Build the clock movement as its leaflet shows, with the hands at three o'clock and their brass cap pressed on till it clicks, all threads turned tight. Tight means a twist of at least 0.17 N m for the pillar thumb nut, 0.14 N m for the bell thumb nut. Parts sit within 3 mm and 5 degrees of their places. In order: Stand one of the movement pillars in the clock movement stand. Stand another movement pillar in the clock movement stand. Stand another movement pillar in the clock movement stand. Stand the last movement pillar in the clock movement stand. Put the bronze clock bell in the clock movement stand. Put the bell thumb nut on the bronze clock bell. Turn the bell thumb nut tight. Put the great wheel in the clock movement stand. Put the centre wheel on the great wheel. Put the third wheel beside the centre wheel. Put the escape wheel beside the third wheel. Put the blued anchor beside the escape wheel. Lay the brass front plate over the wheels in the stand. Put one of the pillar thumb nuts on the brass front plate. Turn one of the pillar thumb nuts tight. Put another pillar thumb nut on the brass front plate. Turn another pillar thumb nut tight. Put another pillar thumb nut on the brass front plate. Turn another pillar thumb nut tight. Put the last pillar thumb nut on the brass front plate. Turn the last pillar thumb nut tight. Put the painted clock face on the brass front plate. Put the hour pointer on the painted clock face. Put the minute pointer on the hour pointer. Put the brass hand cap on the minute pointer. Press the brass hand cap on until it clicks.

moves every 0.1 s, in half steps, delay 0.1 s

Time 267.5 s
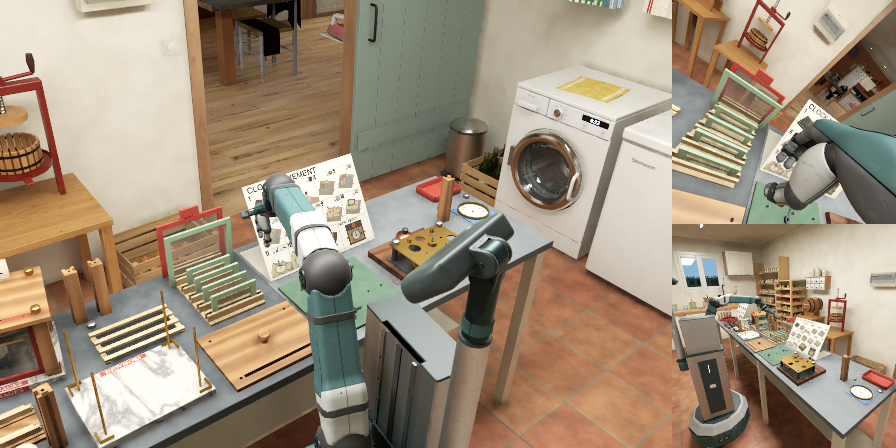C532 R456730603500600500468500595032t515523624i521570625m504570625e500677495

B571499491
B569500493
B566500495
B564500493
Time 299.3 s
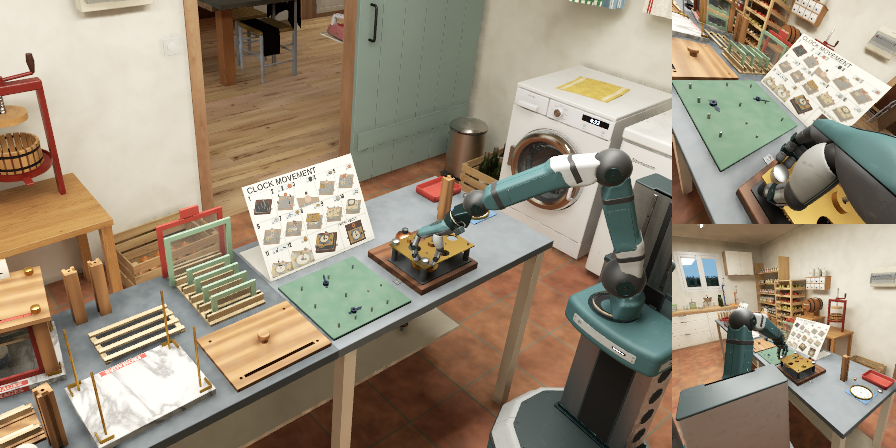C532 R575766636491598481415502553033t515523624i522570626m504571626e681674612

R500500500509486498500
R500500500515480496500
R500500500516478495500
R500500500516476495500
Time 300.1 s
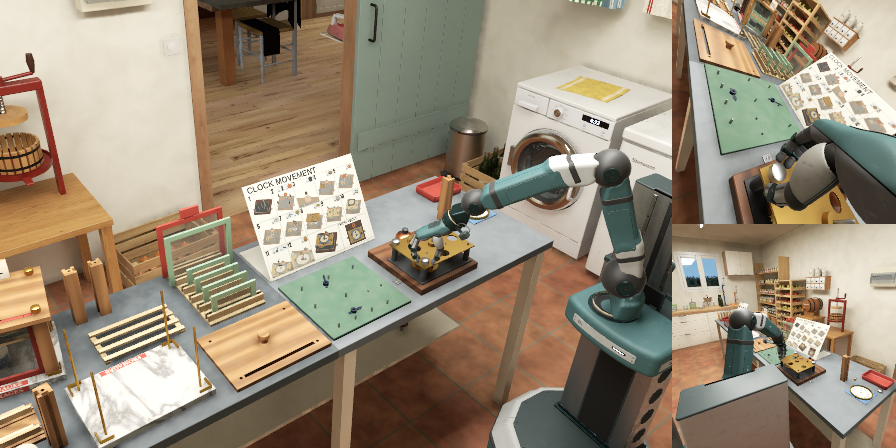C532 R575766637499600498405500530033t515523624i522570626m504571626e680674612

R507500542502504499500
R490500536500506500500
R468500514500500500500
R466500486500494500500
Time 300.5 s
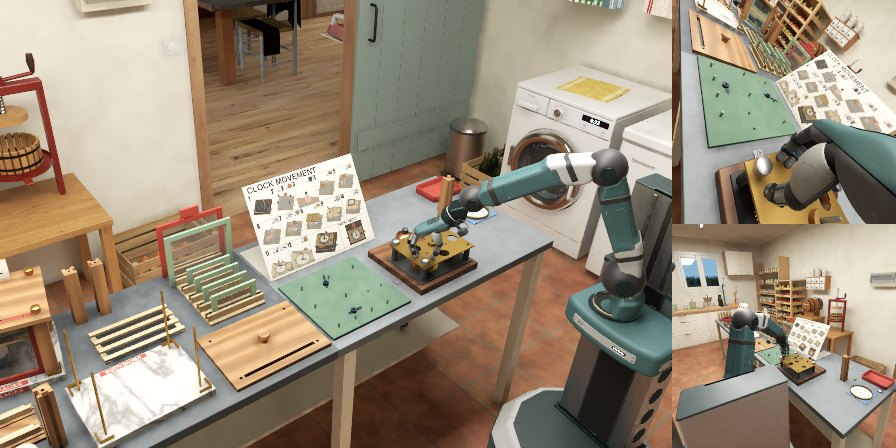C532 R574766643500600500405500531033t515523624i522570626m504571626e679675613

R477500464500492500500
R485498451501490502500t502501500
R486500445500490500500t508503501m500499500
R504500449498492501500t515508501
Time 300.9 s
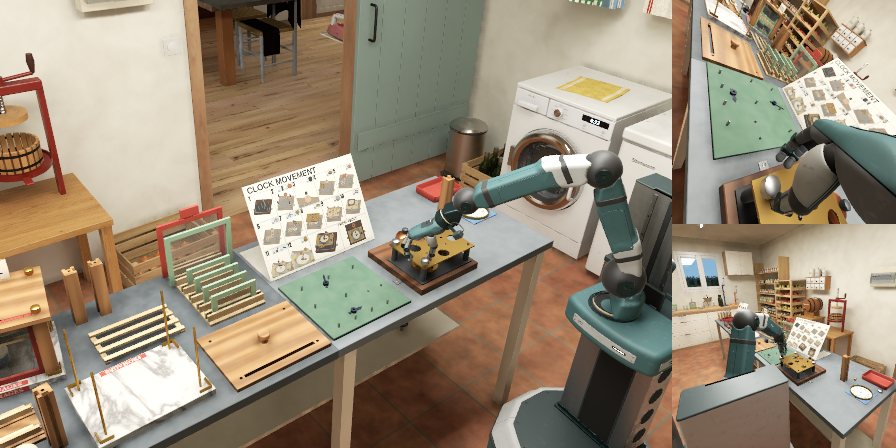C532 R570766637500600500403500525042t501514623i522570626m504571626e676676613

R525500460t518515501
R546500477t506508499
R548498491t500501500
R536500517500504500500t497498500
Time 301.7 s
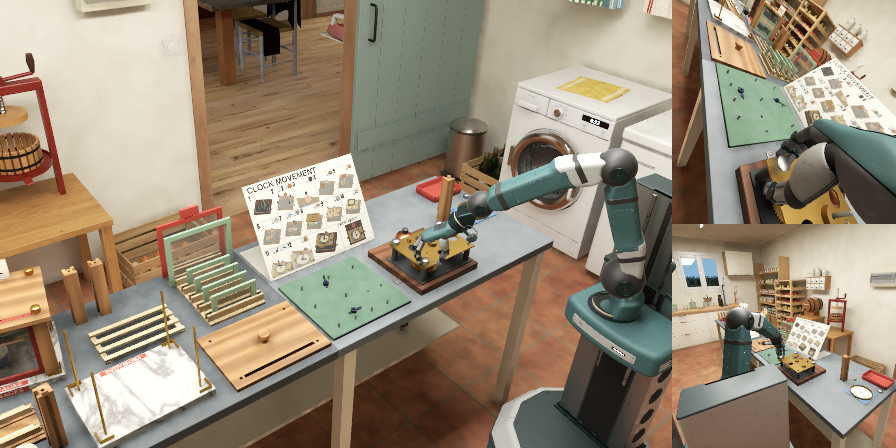C532 R579766637499600500404500528038t516524624i524579627m505575627e684673611

R475500537i497488498m499497499
R452500520m500501500
R451500505500498500500i500499500
R465498481501494502500i500501500
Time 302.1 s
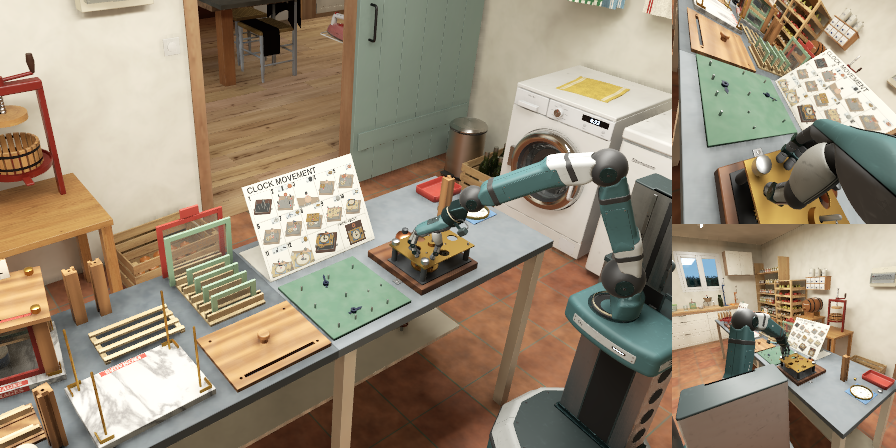C532 R574766644500600500405500531030t516524624i521569625m504569625e679675613

R478500462501490502500
R483500452500490500500i500501500
R486500445500490500500t508502500
R504500449500492500500t515506501
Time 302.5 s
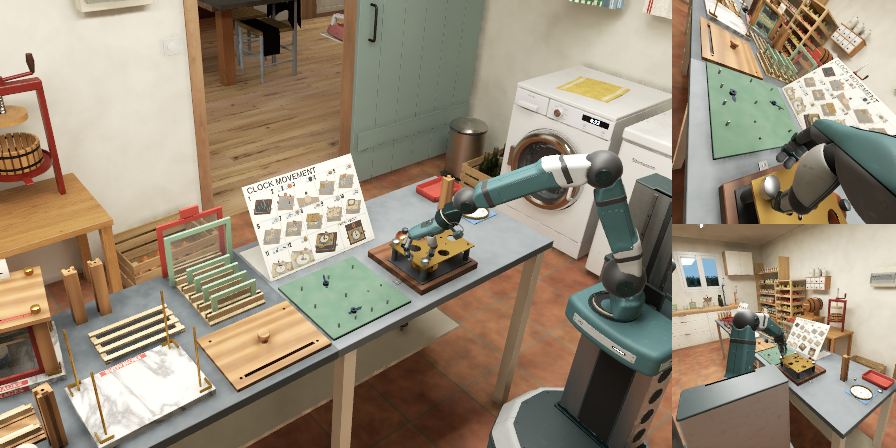C532 R570766637501600500403501525040t500515623i521570625m504570625e676676613

R525500460t518514500
R544502479
R548500491t500501500
R535500516500506500500
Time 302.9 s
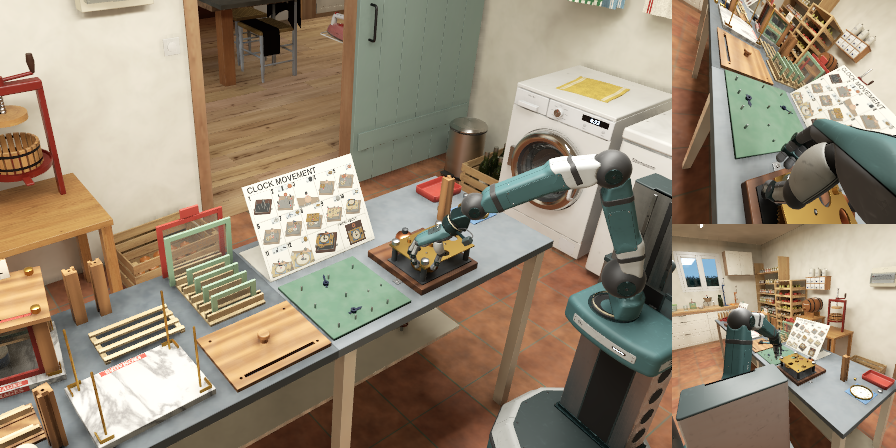C532 R575766630500600500402500522030t519525624i521570625m504570625e680674610

R524500544500510500500
R523500563499514498500t498499500
R524500567499514498500m498489498
R503500556500510500500m499488498
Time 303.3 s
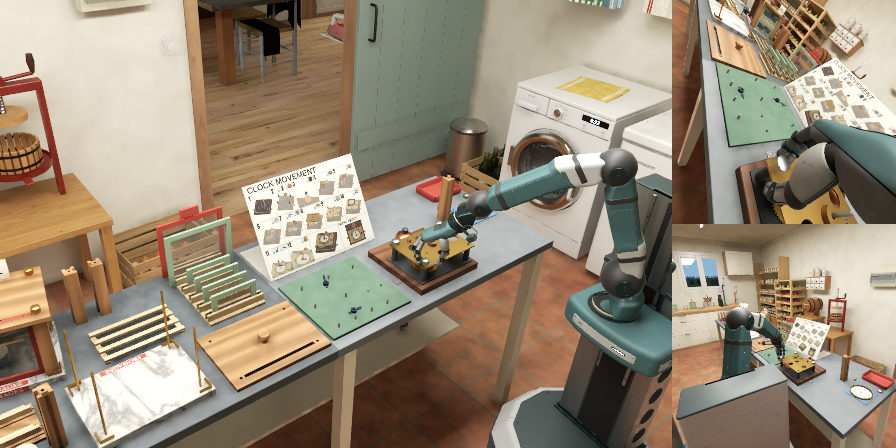C532 R579766637500600500404500528039t516523624i523580626m504575626e684673611

R474498538i498487498m500496499
R453500518i499495499m500501500
R451500502500498500500i500499500
R465500481500494500500
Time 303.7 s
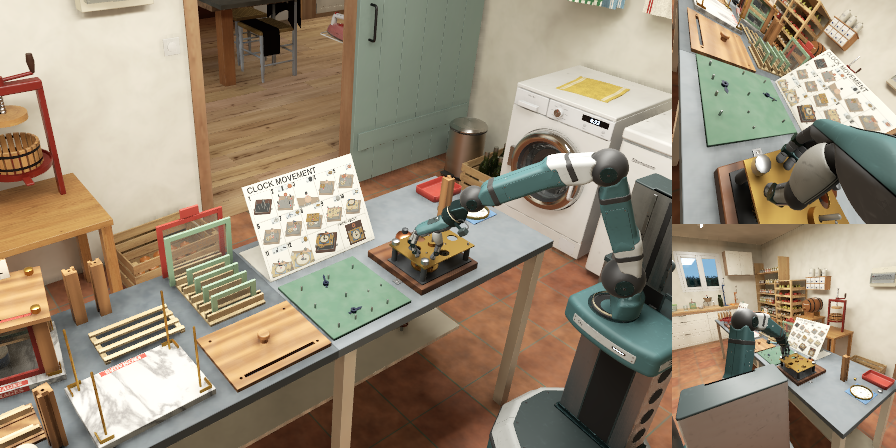C532 R574766644500600500405500531030t515523624i521569625m504569625e680675613

R478500462500492500500i501502500
R483500452500490500500i500501500
R484500447500490500500t508502501
R502500450500492500500t515507501
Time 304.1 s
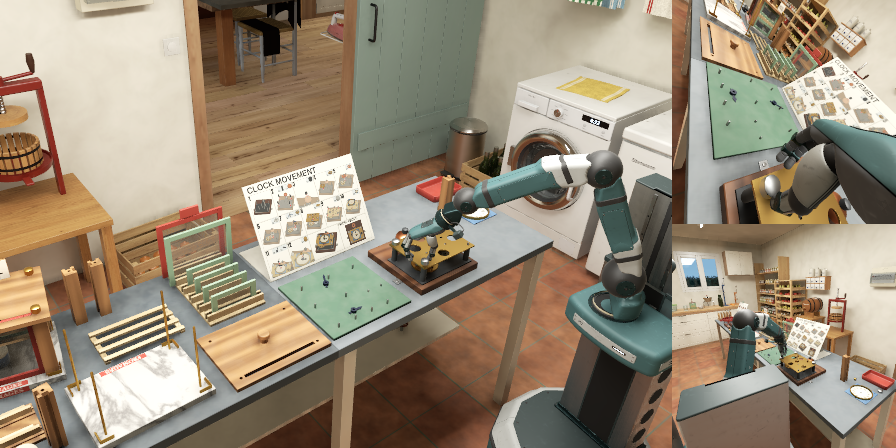C532 R570766637501600500403501525041t501514623i521570625m504570625e676676613

R526500462500496503500t517515500
R546500477t506508499
R549498488t500501500
R535500516499504498500t497498500
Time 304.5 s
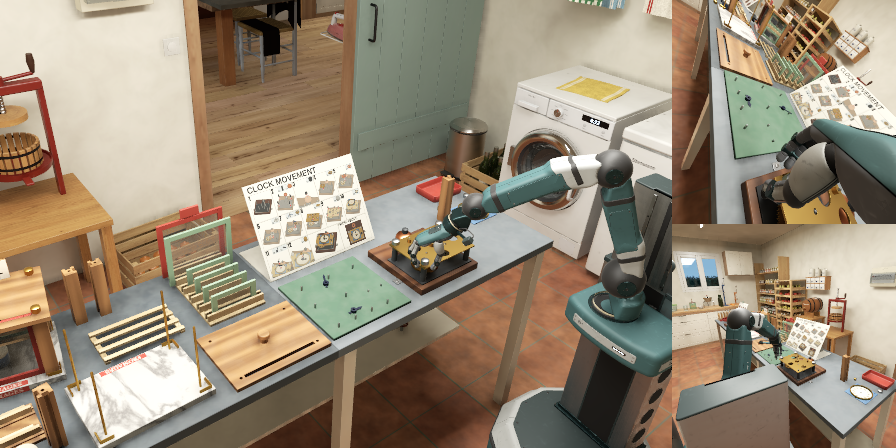C532 R575766630499600500402499522030t519525624i521570625m504570625e681674610

R524502544499510498500
R522502564499514498500t498499500
R523504569499514498500m498489498
R503504556500510497500i498493499m499488498
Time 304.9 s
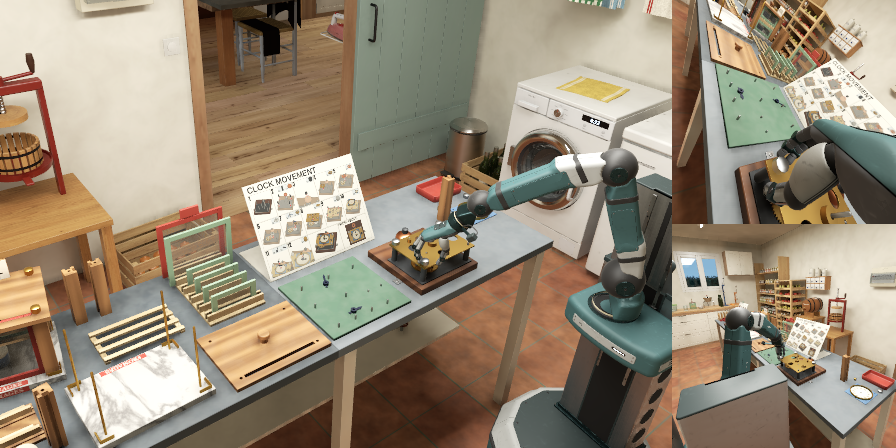C532 R579766637499600500404499528039t516523624i523580626m504575626e684673610

R475502537i498488499m500496499
R453500518m501500500
R453500508500498500500i500499500m500502500
R471500502i501501500
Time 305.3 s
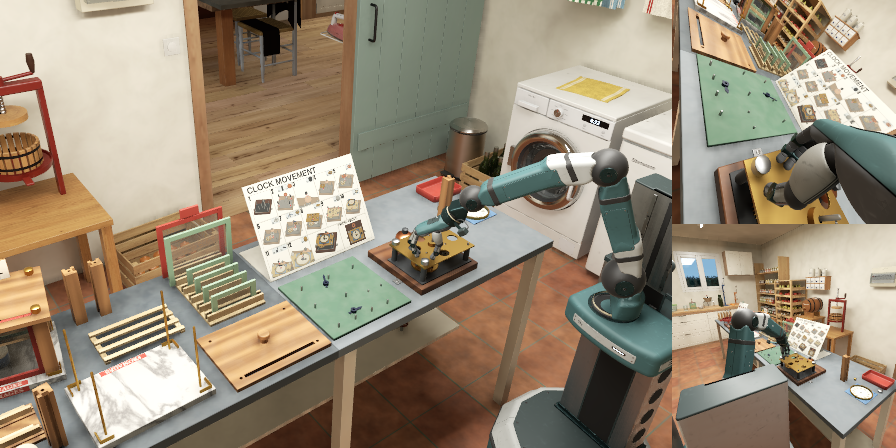C532 R574766644500600500405500531030t515523624i520569625m504569625e679675613

hold
hold
R500500500i500501500
R498500497
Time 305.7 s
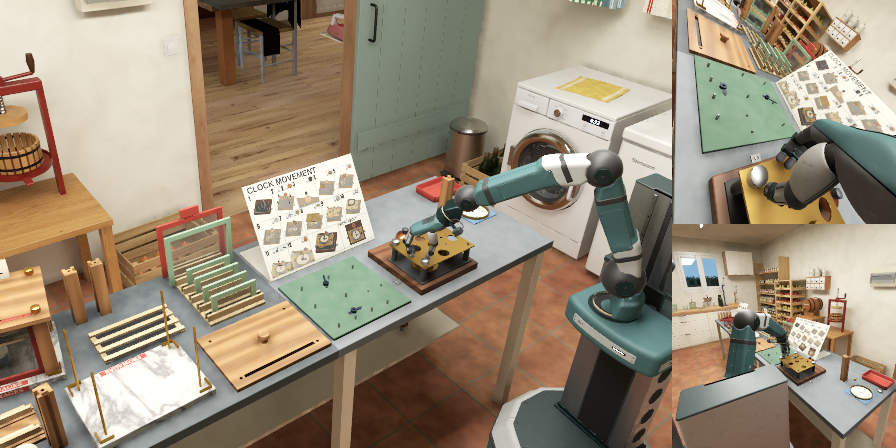C532 R572766644500600500405500530031t515524624i521570625m504570625e676676614

R494500479500496500500
R491500462500492500500
R485500451500490500500
R486500445500490500500t509500501
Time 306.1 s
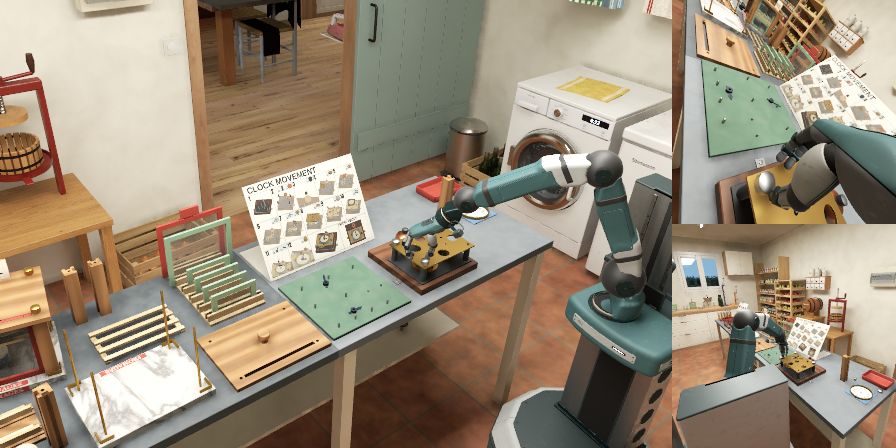C532 R570766640500600500404500527033t504522623i521570625m504570625e676676613

R504500449498492501500t515505501
R525500460t518513500
R544500479t506507499
R548500491500500500500t500501500
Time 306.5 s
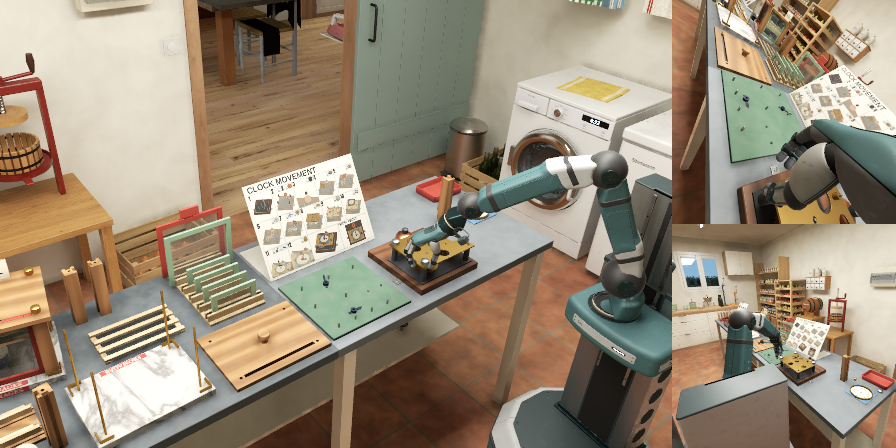C532 R573766630500600500402500522032t518524624i521570625m504570625e678675611

R535500516500504500500t497499500
R524500544500510500500
R522502564499514498500
R523504569499514498500m499488498
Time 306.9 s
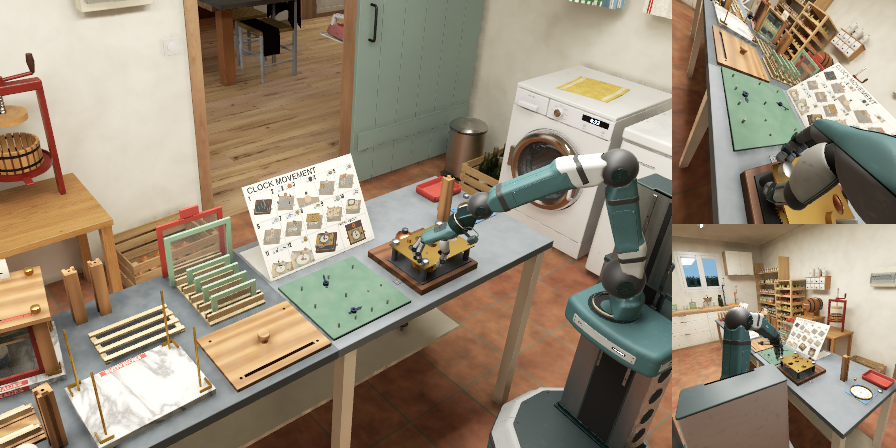C532 R579766634499600500403499526038t516523624i522572625m505581627e684673610

R503504556500510497500i498493499m500488498
R475502537i498487499m500497500
R453500518i499494500m500501501
R451500505500498500500i500499500
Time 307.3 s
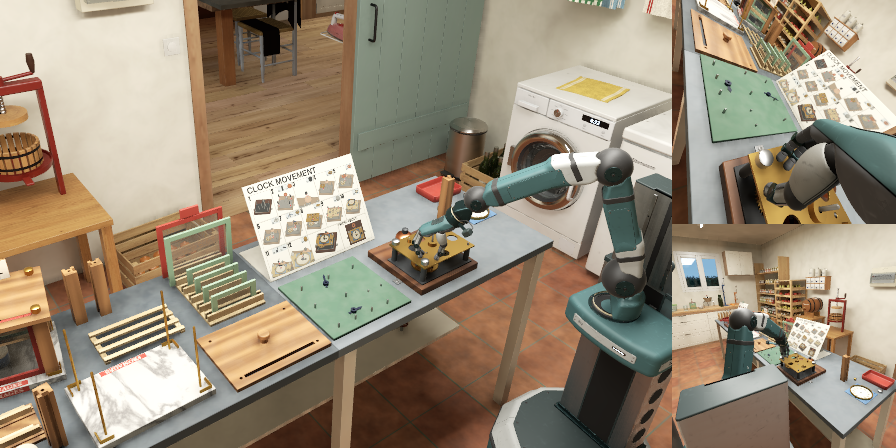C532 R577766643500600500405500531030t516523624i521569625m504568625e682674613

R464500483500494500500i500502500m500502500
R478500462500492500500
R485500451501490502500i500501500
R487500447501490502500t508502501
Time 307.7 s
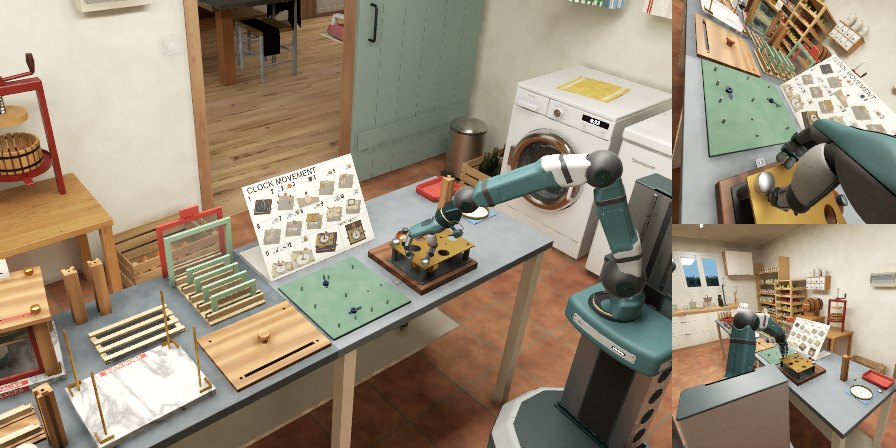C532 R570766640500600500404500527035t505520623i521570625m504570625e676676613

R504500449498492501500t514506501
R525500460498496501500t516514501
R547500479t505507500
R553498490t500501500
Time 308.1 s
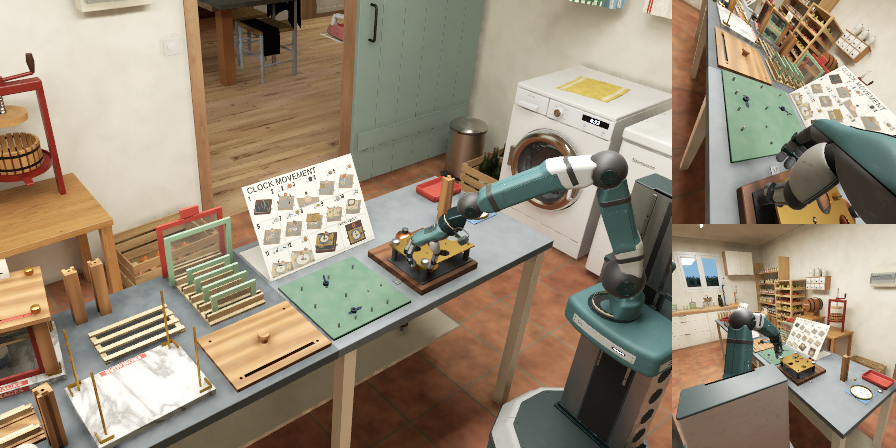C532 R573766630500600500402500522031t517524625i521570625m504571625e678675611

R539500515500506500500t497499500
R526502543499510498500
R523504563499514498500m499494499
R524506570499516498500m498487498
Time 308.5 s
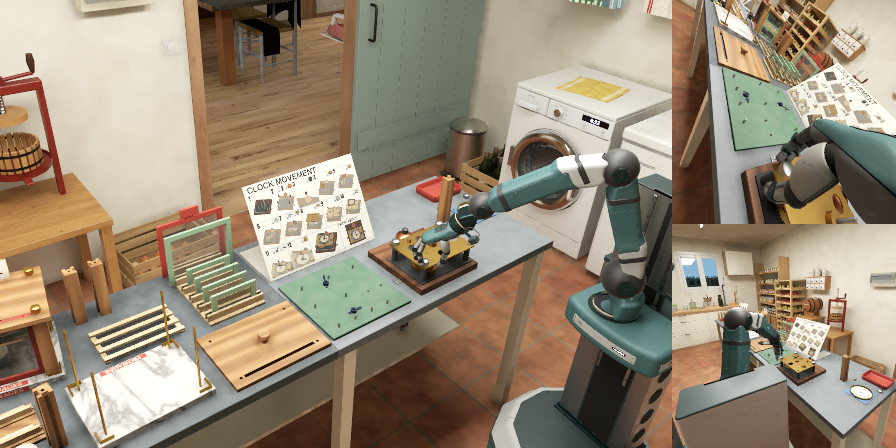C532 R579765634499600500403499525038t516524625i521571625m506583627e685673610

R504506560m499484497
R474504545i497486499m500493499
R452500522i499492499m499500500
R451502505499498498500i500498500m500503501
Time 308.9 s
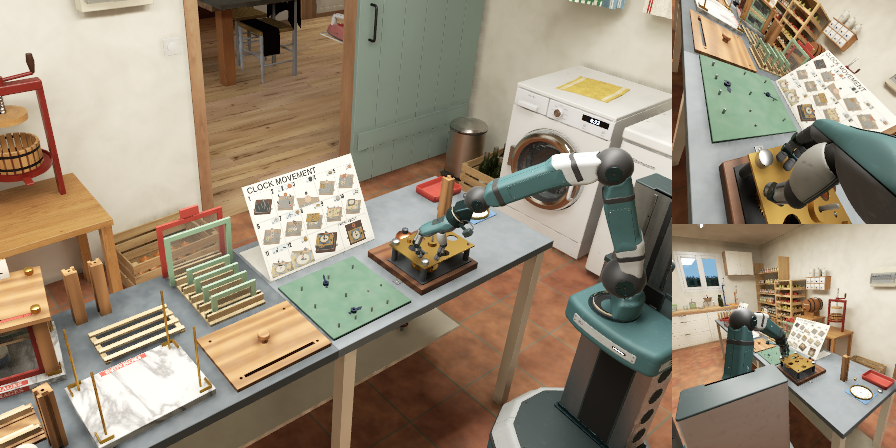C532 R577766643500600500405500531030t515524625i521570625m504567625e682674613

R464500483500494500500i500501500
R476500463500490500500
R483498452501490502500m500501500
R487500447500490500500t508502500
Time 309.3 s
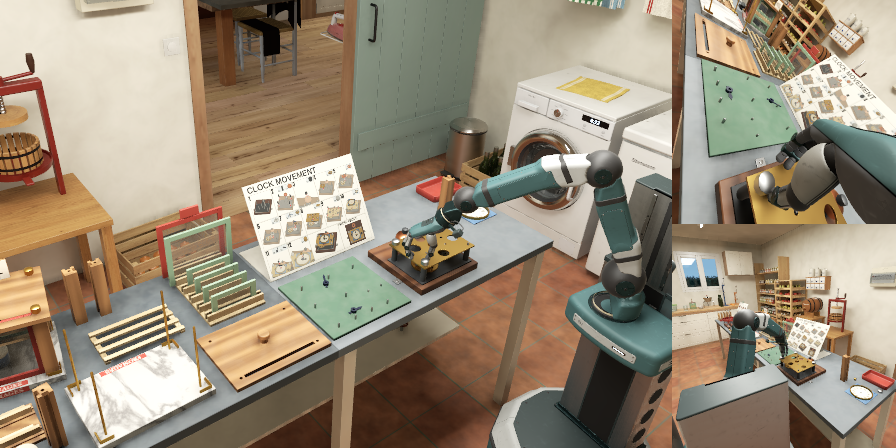C532 R570766640500600500404500527033t505521624i521570625m504570625e676676613

R506500449500492500500t514504501
R527500456498496501500t523510501
R546500474t513510499
R553500490t502502500
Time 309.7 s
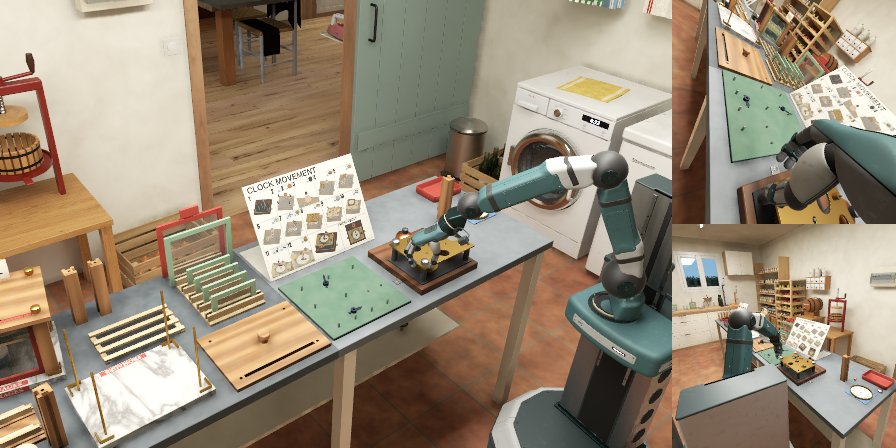C532 R573766630500600500402500522032t517523624i521570625m504570625e678675611

R541500517500506500500t497499500
R524502544500510500500
R523502566499514498500m499496499
R522504581499516498500m495494499
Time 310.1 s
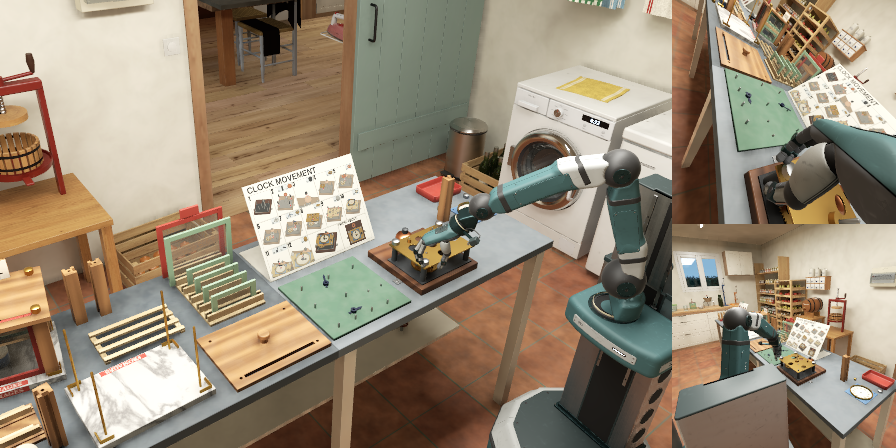C532 R579766631499600500403499525035t516524624i521570625m510578627e685673610

R503506573498514497500m494484497
R477510563i495497500m498484497
R457514539499502496500i497494499m500497499
R452502510502498499500i499498500m501502501
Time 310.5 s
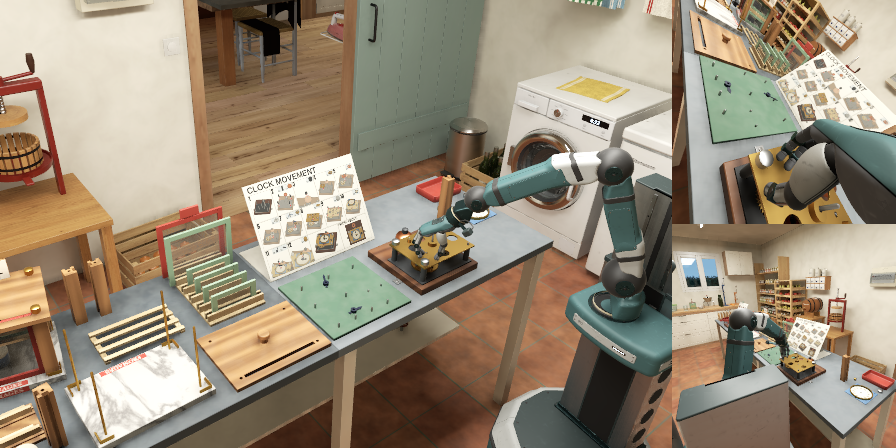C532 R577766643500600499405500532030t515524624i521571625m503567624e682674612

R466498483501494502500
R477500464500492500500
R482500451500490500500m500501500
R485500445500490500500t507501501
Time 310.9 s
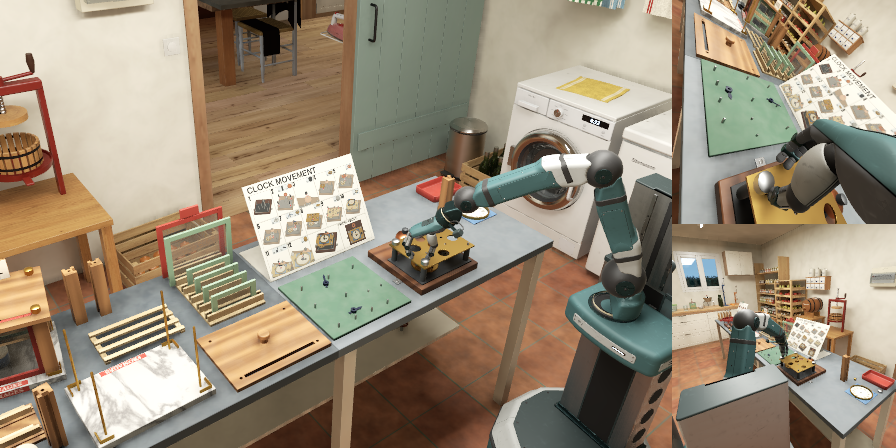C532 R571766640501600500404501527033t505521623i521570625m504570626e676676613

R504500449501492502500t514505502
R526500459500496503500t521512502
R547500476t509508500
R554500491t501502500
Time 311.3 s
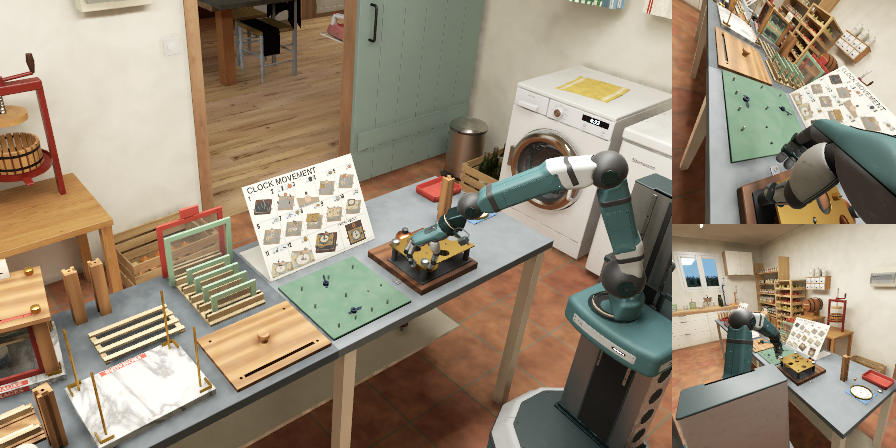C532 R573766630500600500402500522031t517523625i521570625m504570625e678675611

R539500515499506498500t497499500
R526500543499510498500
R524502564499514498500m499494499
R529504574499516498500m497489498
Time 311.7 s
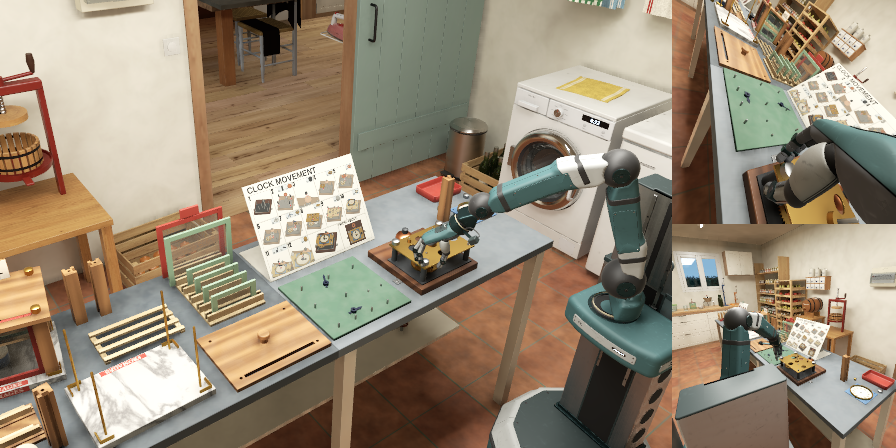C532 R579765633499600500403499525037t516524625i521570625m507583627e685673610

R527506558i498499500m498483497
Ri493497499m499481495
R515516536499506496500i493490498m500491497
R507512512i496489498m500501500
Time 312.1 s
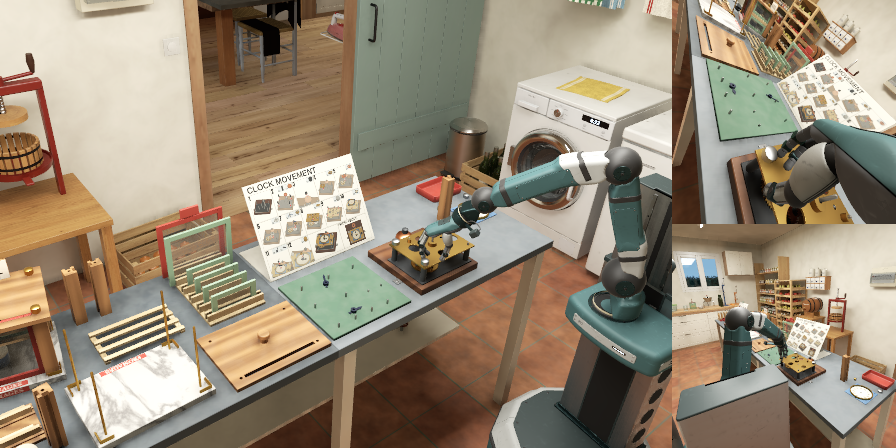C532 R582765641499600500405499531032t515523625i521574626m504566624e686672611

R498500504500500497500i499497500m500505502
R479498512i501501501
R459500512
R460502488500494500500
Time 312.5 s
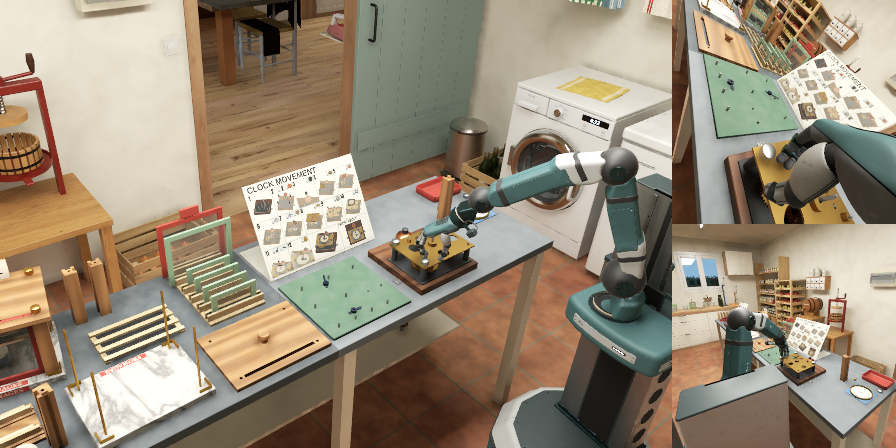C532 R580766642500600500405500531031t515523625i520569625m504570625e684673612

R475500464501490502500
R489498466
hold
hold
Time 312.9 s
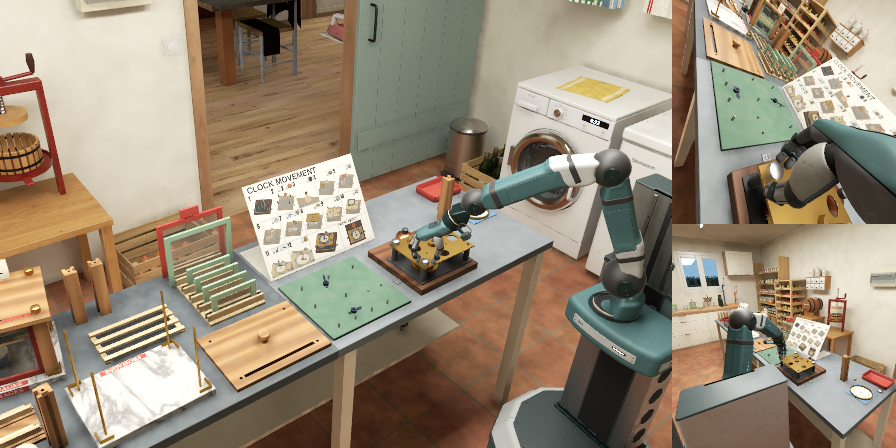C532 R575766637500600500404500527032t515523625i521570626m504570625e680674612

hold
R507498522500506500500
R507496542500510500500
R488498537
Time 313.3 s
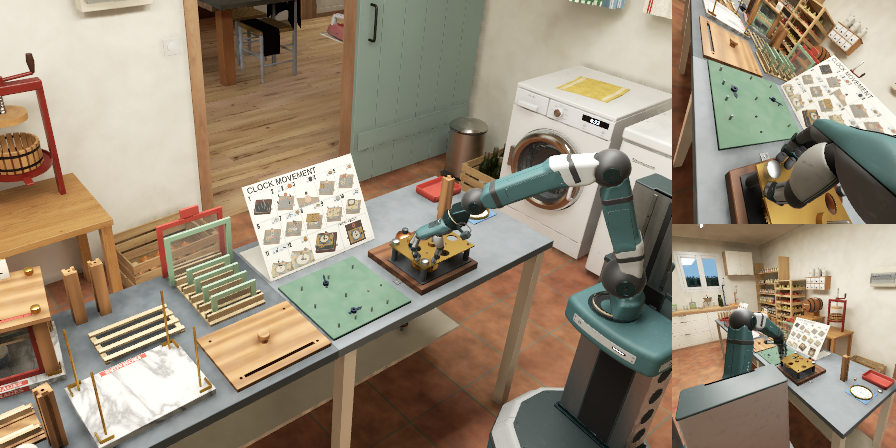C532 R576766640500600500404500529032t515523625i521570626m504570625e680674612

R467500513500500500500
R468502484502494499500
R479500463500492500500
R485498451500490500500
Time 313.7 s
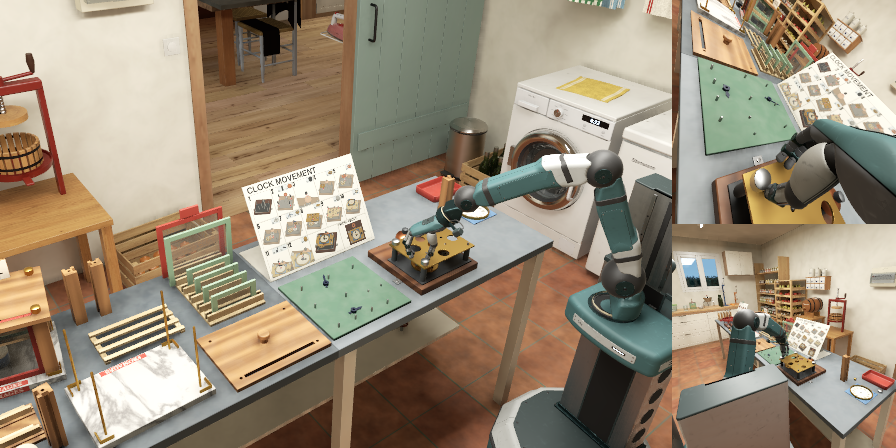C532 R571766641500600500404500528033t511522625i521570626m504570625e677676614

R486500445500490500500t508501500
R504500449500492500500t515504501
R528504458498496501500t519510501
R546506474t514508499
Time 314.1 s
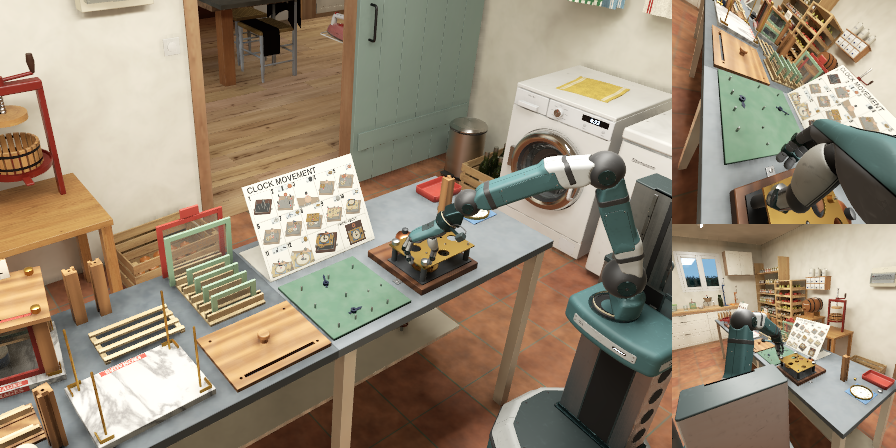C532 R571765632501600501402501522034t512521624i521570626m504570625e677676611

R553498490t503501500
R539500515500506500500t499499500
R526502543499510498500t496498501
R524502564499514498500m499495499
